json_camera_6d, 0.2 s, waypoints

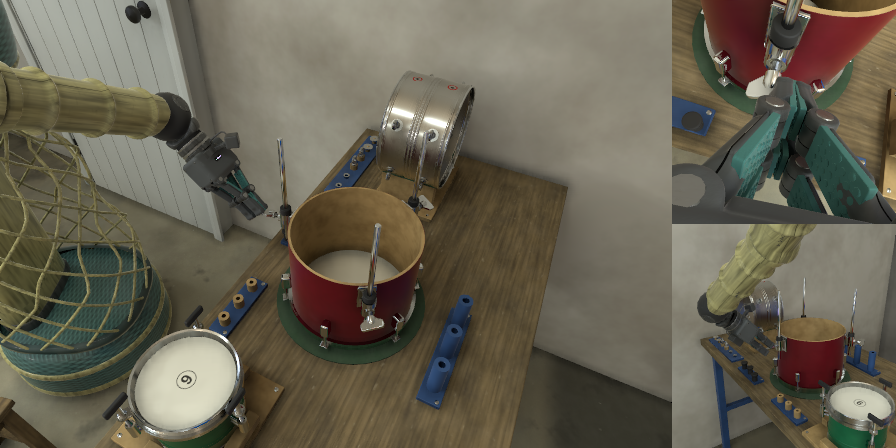R -163 -31 888, 63 71 31, -40 64 -66, 0. Base. Camera 1556, 2 -71 -70
{"arm": {"position": [-0.163, -0.031, 0.888], "rotation": [0.667, -0.295, -0.685, -0.398, 0.636, -0.661], "gripper": 0.000}, "base": [0.000, 0.000, 0.000]}

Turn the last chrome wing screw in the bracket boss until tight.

{"arm": {"position": [-0.168, -0.009, 0.894], "rotation": [0.668, -0.295, -0.684, -0.398, 0.634, -0.662], "gripper": 0.000}, "base": [0.000, 0.000, 0.000]}
